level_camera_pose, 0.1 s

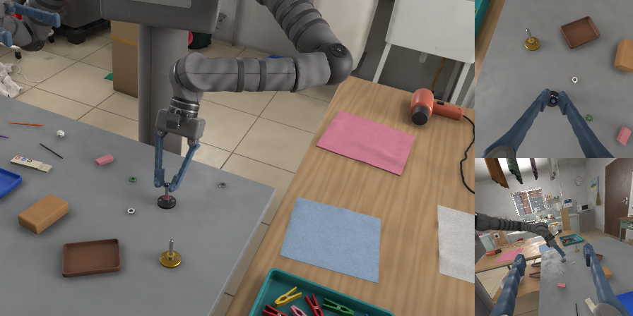R -412 452 1035, 88 7 -47, -47 3 -88, 124. L -77 695 828, -14 91 -40, -94 0 33, 17. Camera 1539, 7 59 80, 99 -12 0
R397613509588507453453503412124 L481674457486591460406500533017

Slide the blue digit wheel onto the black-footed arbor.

L481678457486590460406500533000
